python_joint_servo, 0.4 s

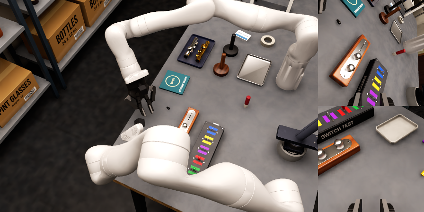R joints 18 75 -18 32 -17 92 114, 565 52 76, -49 39 -78, 67 74 -5, 23. L joints -21 47 -17 98 -33 73 80, 426 189 151, -36 -73 -58, -64 -26 73, 23. Camera 244 704 1143, 22 -53 -82, -94 -35 -2
right.servo_j([0.306, 1.308, -0.306, 0.556, -0.305, 1.612, 1.991])
right.gripper.move(0.023)
left.servo_j([-0.372, 0.820, -0.305, 1.708, -0.577, 1.280, 1.388])
left.gripper.move(0.023)

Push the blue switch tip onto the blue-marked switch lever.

right.servo_j([0.399, 1.423, -0.269, 0.265, -0.244, 1.727, 2.023])
left.servo_j([-0.484, 0.950, -0.344, 1.689, -0.720, 1.349, 1.421])
